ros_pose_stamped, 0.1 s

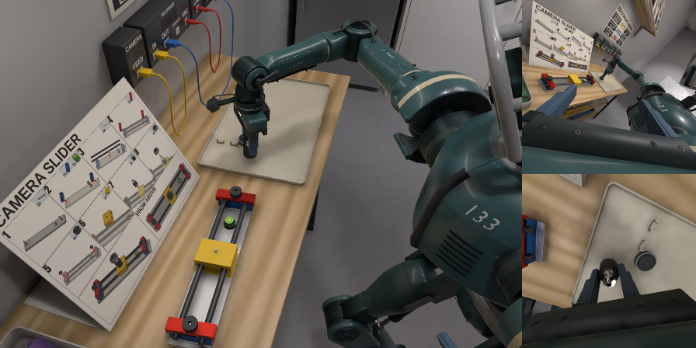R 384 -421 59, 0 -1 -100, 20 -98 1, 32. L 307 242 307, 19 -97 -13, -88 -22 42, 110. Base. Camera 482 395 792, -11 -69 -71, -99 15 0
right_pose: {position: {x: 0.3845, y: -0.4207, z: 0.0591}, orientation: {x: 0.995, y: 0.102, z: 0.001, w: 0.006}}
right_gripper: {position: 0.0324}
left_pose: {position: {x: 0.3075, y: 0.2425, z: 0.3070}, orientation: {x: 0.668, y: -0.342, z: 0.406, w: 0.522}}
left_gripper: {position: 0.1100}
base: {forward: 0.0000, left: 0.0000, turn_left: 0.000}

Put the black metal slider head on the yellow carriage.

right_pose: {position: {x: 0.3921, y: -0.4023, z: 0.0890}, orientation: {x: 0.995, y: 0.099, z: 0.000, w: 0.006}}
right_gripper: {position: 0.0003}
left_pose: {position: {x: 0.3075, y: 0.2426, z: 0.3070}, orientation: {x: 0.668, y: -0.342, z: 0.406, w: 0.522}}
base: {forward: 0.0000, left: -0.0001, turn_left: 0.000}
